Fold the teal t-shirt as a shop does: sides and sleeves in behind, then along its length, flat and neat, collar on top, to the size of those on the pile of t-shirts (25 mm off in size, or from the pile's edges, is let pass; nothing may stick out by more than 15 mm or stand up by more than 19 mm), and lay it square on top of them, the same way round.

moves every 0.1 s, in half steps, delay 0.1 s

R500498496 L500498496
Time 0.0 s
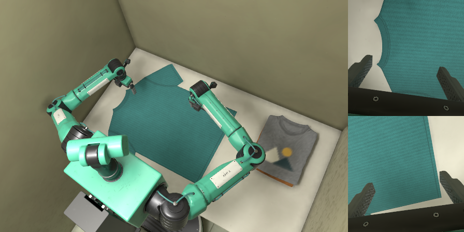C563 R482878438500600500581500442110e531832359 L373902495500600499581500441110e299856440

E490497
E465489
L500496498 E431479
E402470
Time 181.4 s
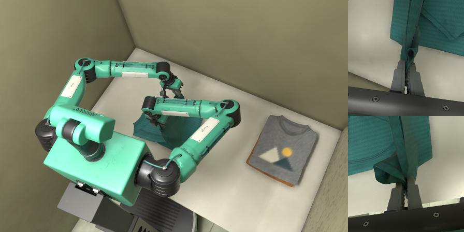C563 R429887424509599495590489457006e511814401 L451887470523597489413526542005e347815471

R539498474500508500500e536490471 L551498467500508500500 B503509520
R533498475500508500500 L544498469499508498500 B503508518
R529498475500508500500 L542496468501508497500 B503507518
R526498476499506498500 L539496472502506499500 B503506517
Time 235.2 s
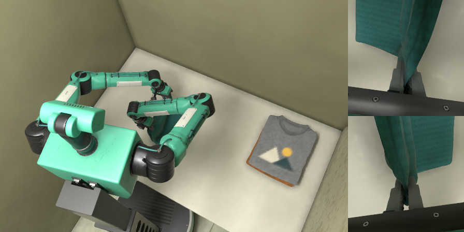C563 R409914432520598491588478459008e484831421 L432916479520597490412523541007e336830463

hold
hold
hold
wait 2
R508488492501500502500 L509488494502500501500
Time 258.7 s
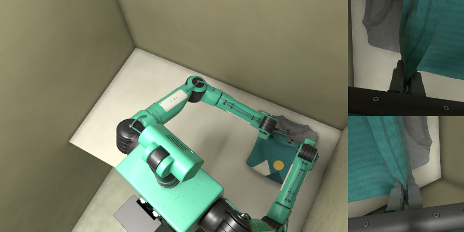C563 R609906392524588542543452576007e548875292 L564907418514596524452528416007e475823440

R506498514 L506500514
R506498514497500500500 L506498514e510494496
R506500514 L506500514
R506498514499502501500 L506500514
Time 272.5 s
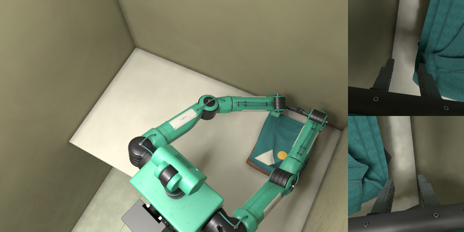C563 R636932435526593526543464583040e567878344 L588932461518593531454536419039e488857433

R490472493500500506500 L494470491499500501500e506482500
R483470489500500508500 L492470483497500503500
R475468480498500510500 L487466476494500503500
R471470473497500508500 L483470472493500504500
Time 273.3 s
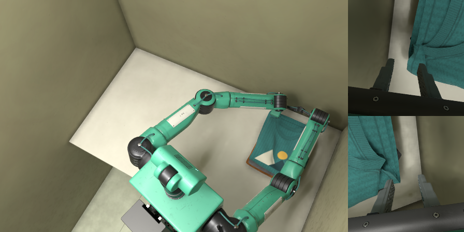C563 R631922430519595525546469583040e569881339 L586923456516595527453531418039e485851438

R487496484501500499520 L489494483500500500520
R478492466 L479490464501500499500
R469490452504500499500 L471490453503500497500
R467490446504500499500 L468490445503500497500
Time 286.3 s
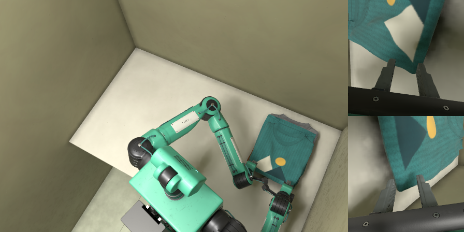C563 R584927350538573557533432565036e523922244 L544921378532579553462561431036e490856431

R490496498 L532472541486500500500e476476535
R487496501 L543484553486500500500e474478534
R482498504 L556490566486502500500
R479498507501500501500 L566492576487502498500
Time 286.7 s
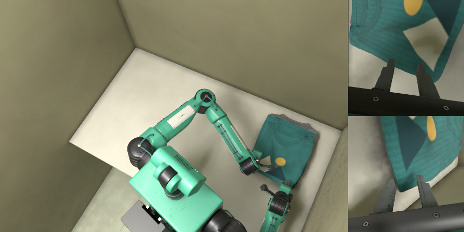C563 R582926350538573557533432565036e522922243 L553916389531585543461553425036e484851439

R479498510 L571494578489500497500
R477498511501500501500 L574494578487500496500e486496514
R473498512 L573500577487502496500e490496510
R470498515500500503500 L570504574489502494500e499502501
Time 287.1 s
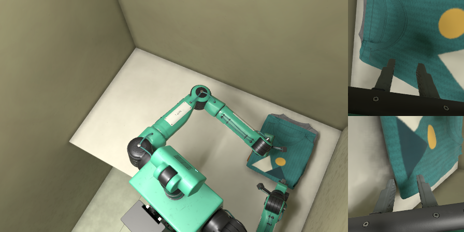C563 R577926352537573558534431564036e520923244 L569915406532588535462546420036e480850443

R470498515 L570510571489502494500
R469500517501500501500 L573516571489502494500
R472500514501500501500 L569520564492502494500
R476500513501498501500e484508515 L562522560492502494500
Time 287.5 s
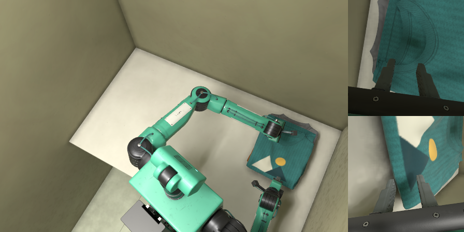C563 R571926356536573558535432564036e517925247 L585919422536590527462540417036e480852442

R479500510501498501500e486508514 L553524554492502494500
R483502508501500501500e491504508 L548528549493502496500
R487502507 L542532543494502497500
R490502504 L534532534496500499500
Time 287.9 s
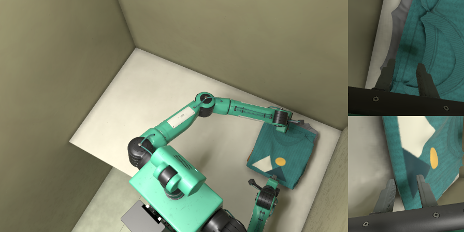C563 R567927358535573559536432564036e514926249 L598925435538590521462536415036e485856436

L518522519499500499500
hold
hold
hold
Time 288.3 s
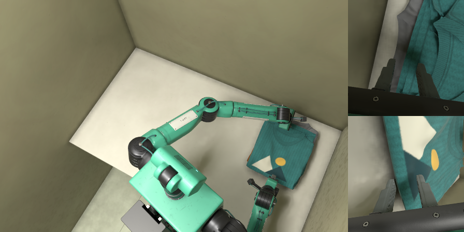C563 R567927358535573559536432563036e513926250 L601929438539590519462535414036e489859431

R497508503500500500508 L499506501
R500518506 L500512503
R500520508 L500514503
R500518508 L500512503
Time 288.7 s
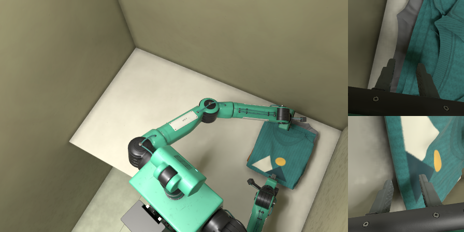C563 R567930359535573559536432563044e512926250 L602931439539590519462535414036e489860430

R501518510 L499512504
R503518511 L497510503
R503516514 L499510501
R503512514 L499510501
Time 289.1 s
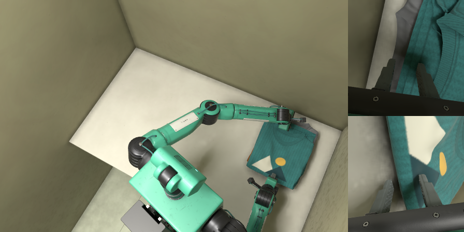C563 R568935362534573559536432564044e512926250 L602934440539590519462535414036e490862428

R504510513 L499508501
R504508513e501506518 L499512501
R504506513 L499514501
R504504513 L499516501
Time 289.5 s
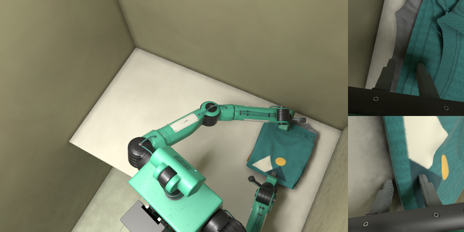C563 R569937364535573559536432563044e512927253 L602934440539590519462535414036e491862427

R503502509 L499518501500500500500
hold
hold
hold
hold
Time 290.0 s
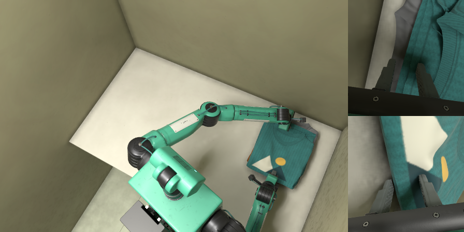C563 R569937366535573559536432563044e513928255 L602935440539590518462534414035e491863426

R501500501
hold
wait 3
R500498500500500500482
R501500501 L499514501
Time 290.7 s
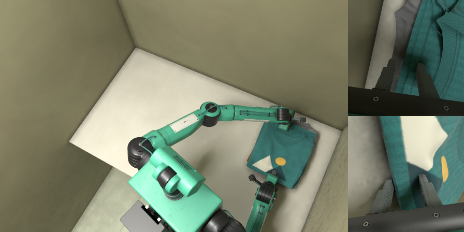C563 R570938366535573559536432563044e513928255 L602935440539590518461534414035e491863426

R501502504 L499512501
R503502506 L499510501
R501500504 L499508501
hold
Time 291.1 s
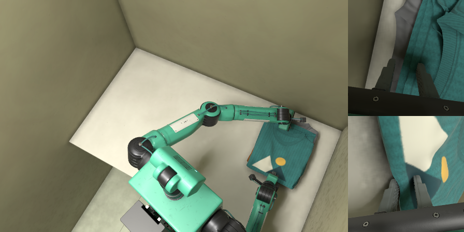C563 R570938366535573559536432563026e514928256 L602935440539590518461534414036e491862427

hold
R499500501500500500490
R500500503500500500490
R500500503500500500490
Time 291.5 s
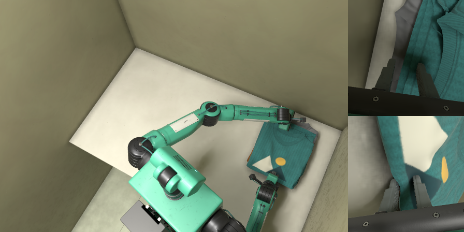C563 R570938367534573559536432563016e514928256 L602934440539590519462534414036e491862427

R500500500500500500492
R500500500500500500493
hold
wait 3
R497496497
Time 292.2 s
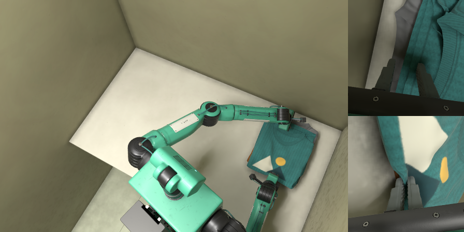C563 R571938367534573559536432563007e514928256 L602934440539590519462534414036e491862427

R496494496
R494494494
R494494494
R494494491
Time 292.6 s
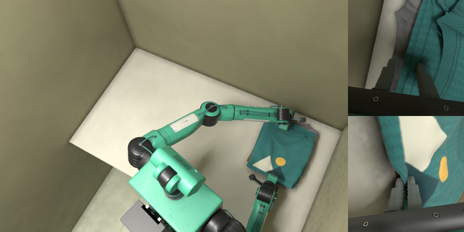C563 R570937366534573559536432563006e514928255 L602935440539590519462534414036e491862427

R492496489
R490498487500500500495
R492498486
R493496487
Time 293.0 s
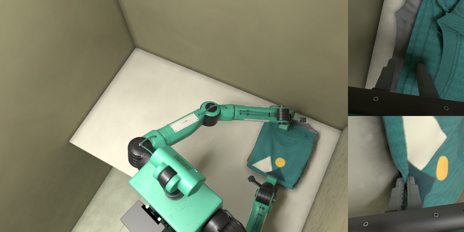C563 R569937364534573559536431563004e512927253 L602934440539590519462534414036e491862427

R492498489
R492500489e489498494
R493500490
R493498490
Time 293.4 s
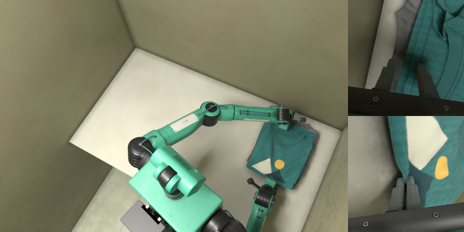C563 R567936361534573559536431563004e511926250 L602934440539590519462534414036e491862427

R493498490
R494500491
R494500491
hold
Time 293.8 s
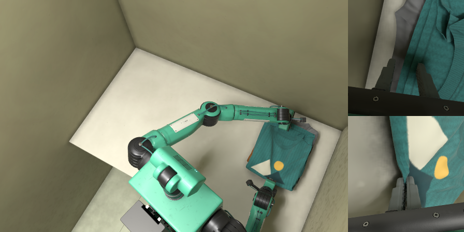C563 R566936359534573559536431563004e509926248 L602934440539590519462534414036e491862427

hold
hold
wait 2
R499500499500500500538
hold
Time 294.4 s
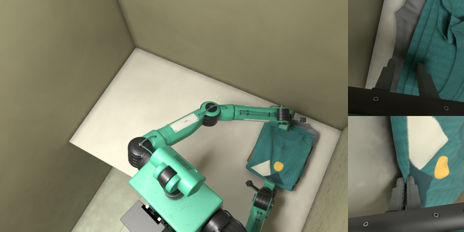C563 R566936358534573559536431563004e509926247 L602935440539590519462534414036e491862427

R497498497
hold
hold
hold
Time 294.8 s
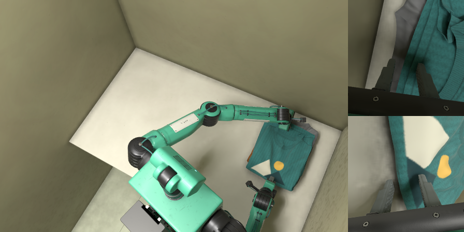C563 R565936358534573559536431563042e509925247 L602934440539590519462534414036e491862427

R499498499
R496492493
R493486487
R493482484
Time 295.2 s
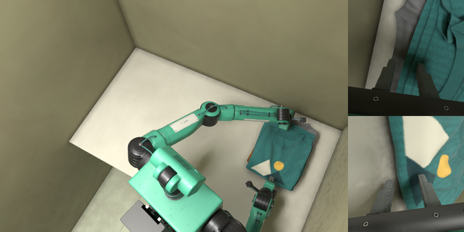C563 R565936357534573559536431563042e509925246 L602935440539590519462534414036e491862427

R496480482
R500482480499500499500
R507486479
R521490476499500499500e510492485
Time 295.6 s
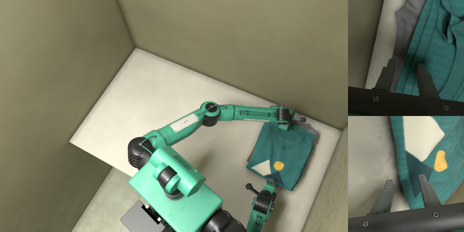C563 R565932353535573559535431564042e509924242 L602934440539590519462534414036e491862427

R533494473
R540498472499500496500
R543498472
R537500478497500497500
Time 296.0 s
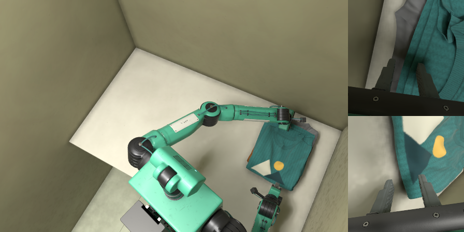C563 R571930347536573558534432564042e513921237 L602935440539590519462534414036e491862427

R530502485
R526504492
R520504495500502497500e506502503
R510502499e499504504
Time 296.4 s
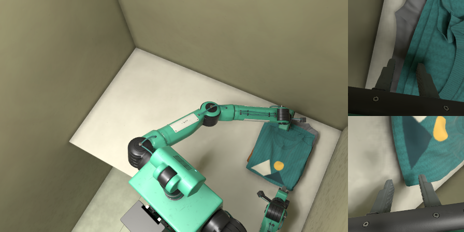C563 R579931344537573558533432565042e518918234 L602934440539590519462534414036e491862427

Re500502503
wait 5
R497500500
hold
hold
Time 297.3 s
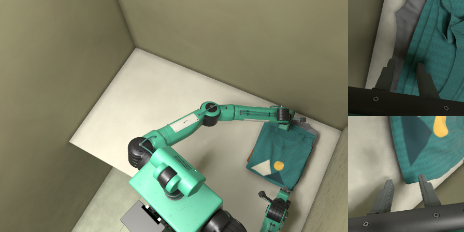C563 R580932343538573557533431565042e517919234 L602935440539590519462534414036e491862427

R504510507499498499500
R510522513
R514526514499500499500
R513522516
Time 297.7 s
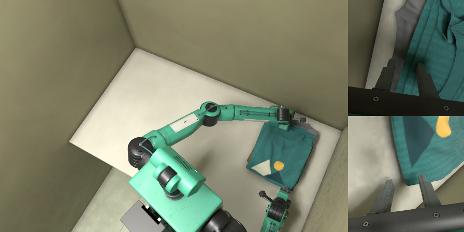C563 R581934345538573557532432566042e518919235 L602934440539590519462534414036e491862427

R514518517499500499500e503510523
R515516519499500496500
R513512518
R511508517499500499500
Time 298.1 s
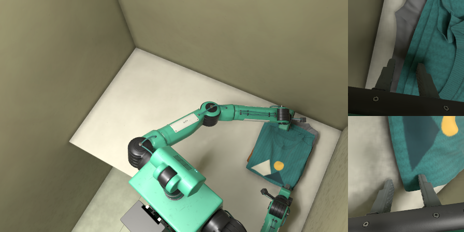C563 R585939348539573556531432566042e519921239 L602935440539590519462534414036e491862427

R511504514
R508502514
R507502513
R506500511
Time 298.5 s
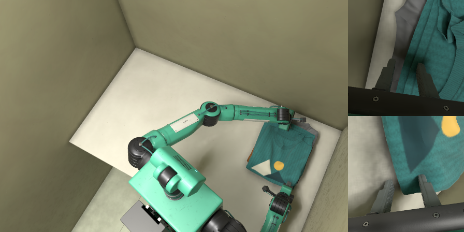C563 R587940352540573556531432567042e522922243 L602934440539590519462534414036e491862427

hold
hold
hold
R500500503500500500482
hold
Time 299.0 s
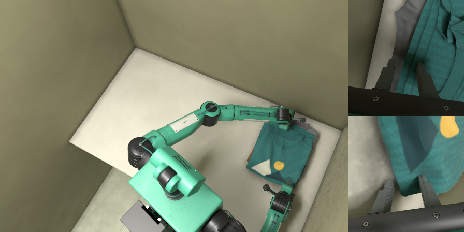C563 R588941353540573556531432566042e523922244 L602934440539590519462534414036e491862427

R500500503
R500502503
hold
hold
hold
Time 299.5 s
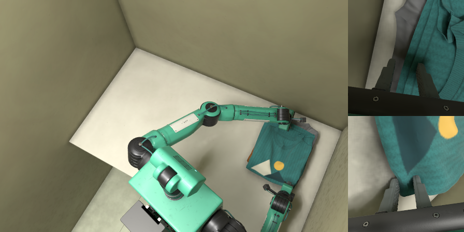C563 R588941353540573556531432566024e523922244 L602934440539590519462534414036e491862427

R501502501500500500490
R501502501500500500490
R499502501499500499490
R499500501499500499493
R499500501500500500493
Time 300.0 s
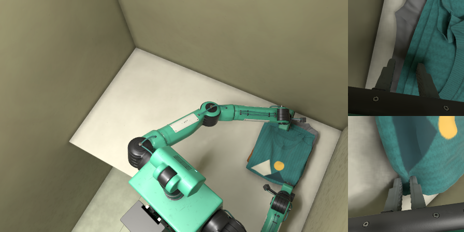C563 R588941353540572556531432566013e523922244 L602934440539590519462534414036e491862427

hold
hold
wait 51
R499496499
R496492496
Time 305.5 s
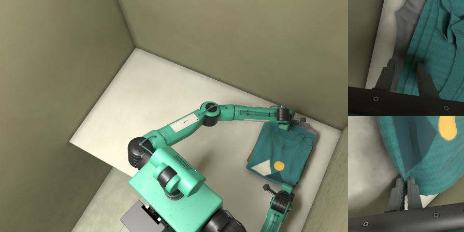C563 R588941353540572556531432566006e523922244 L602934440539590519462534414036e491862427

R494492491
R494492491500500500490
R493492490
R492492489
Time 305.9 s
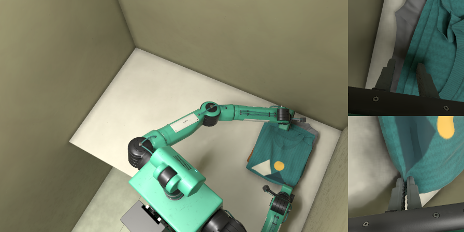C563 R588939351540572556531432566005e522922243 L602935440539590519462534414036e491862427

R492492489
R493492490e493500496
R494494489
R493494487
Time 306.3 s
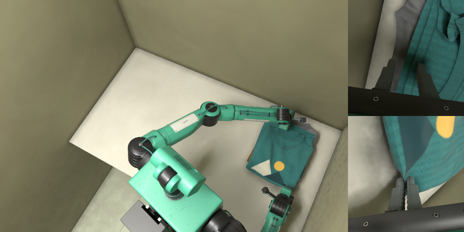C563 R586937349540572557530431566005e521921240 L602935440539590519462534414036e491862427

R493496490
R494496491
R494498491
R494498491
